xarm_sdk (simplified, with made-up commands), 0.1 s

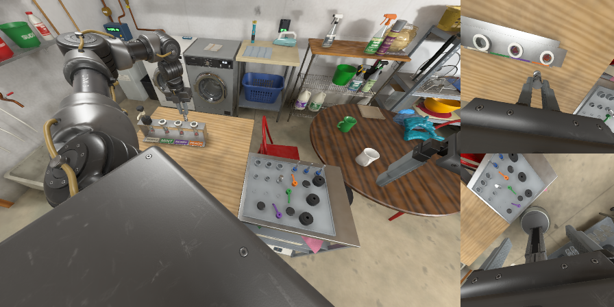R 367 -124 1359, 0 0 -100, 0 -100 0, 110. L 424 646 1098, 0 -1 -100, 58 -82 1, 18. Base. Head 42 53. Camera 105 50 1588, 45 40 -80, 66 -75 0
right.set_servo_cartesian([366.7, -123.5, 1359.1, -180.0, 0.0, -0.1])
right.set_gripper_position(850)
left.set_servo_cartesian([423.9, 646.1, 1097.6, 179.6, 0.2, 35.2])
left.set_gripper_position(141)
base.move(0.0, 0.0, 0.0)
head.move(41.6, 53.0)

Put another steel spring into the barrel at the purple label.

right.set_servo_cartesian([367.2, -123.4, 1359.1, -180.0, 0.0, -0.1])
left.set_servo_cartesian([415.3, 698.3, 1096.5, 180.0, -0.1, 35.2])
left.set_gripper_position(103)
